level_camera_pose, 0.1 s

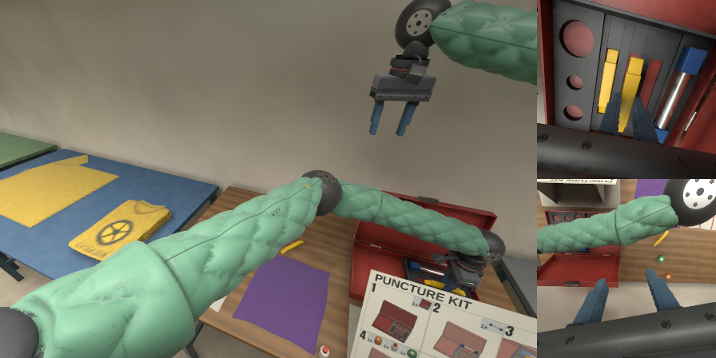R 289 190 492, 0 100 0, -99 0 11, 54. L 595 694 380, -1 100 0, 36 0 93, 17. Base. Camera 755, 0 56 83, 100 0 0
R572548373500600500401500511054 L649673345499600500536500593017 B500500500

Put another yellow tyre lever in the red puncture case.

L649674345500600500536500593000
